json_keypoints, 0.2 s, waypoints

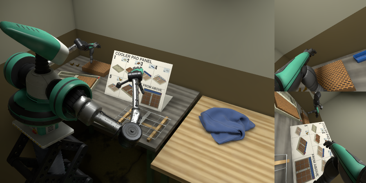R 513 -206 1031, 51 -1 -86, 51 82 28, 96, tips 15 -33 109, 21 127 110, 4 128 111, -12 128 107, -30 122 87. L 670 349 967, 30 0 -96, -88 -40 -27, 96, tips 15 36 106, 21 -129 107, 4 -130 108, -13 -131 105, -30 -123 86. Base. Camera -563 -1126 1923, 63 55 -56, 65 -76 -1
{"right": {"points": [452.1, -204.0, 1134.5, 483.4, -253.0, 1014.6, 542.0, -158.4, 1047.4], "thumb": [15.3, -33.5, 109.1], "index": [21.2, 126.7, 109.6], "middle": [3.9, 127.7, 110.9], "ring": [-12.5, 128.1, 107.0], "little": [-29.7, 122.3, 86.9]}, "left": {"points": [634.7, 349.1, 1082.0, 619.4, 326.1, 951.6, 720.9, 372.4, 983.1], "thumb": [15.1, 36.5, 106.4], "index": [21.1, -129.4, 106.6], "middle": [3.8, -130.2, 108.3], "ring": [-12.7, -130.7, 104.6], "little": [-30.3, -122.9, 86.0]}, "base": [0.0, 0.0, 0.000]}

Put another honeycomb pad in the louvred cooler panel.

{"right": {"points": [452.0, -204.3, 1134.5, 483.4, -253.1, 1014.5, 541.9, -158.6, 1047.4], "thumb": [15.1, -34.0, 108.4], "index": [21.1, 127.6, 108.8], "middle": [3.8, 127.8, 110.8], "ring": [-12.4, 128.5, 106.9], "little": [-29.8, 123.3, 86.1]}, "left": {"points": [685.1, 363.5, 1054.3, 640.5, 355.7, 928.9, 750.8, 389.3, 941.2], "thumb": [15.1, 36.6, 106.3], "index": [21.0, -129.3, 107.1], "middle": [3.9, -130.2, 108.6], "little": [-30.8, -124.5, 83.7]}, "base": [0.1, -0.1, 0.000]}
